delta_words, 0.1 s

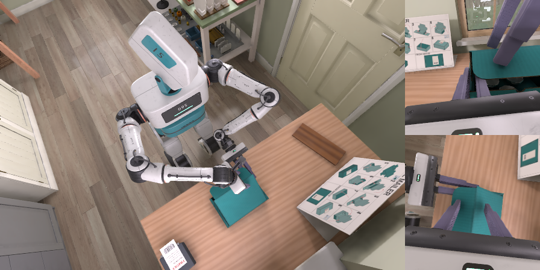R 91 1009 215, 37 92 12, 53 -10 -84, 63. L 142 1068 238, 55 19 -82, -82 -6 -56, 13. Base. Camera 1954, -8 91 40, 100 9 0

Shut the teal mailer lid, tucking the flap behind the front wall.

R down 2 tipaway 0 L left 1 up 2 tipaway 0 open 1 B500500500
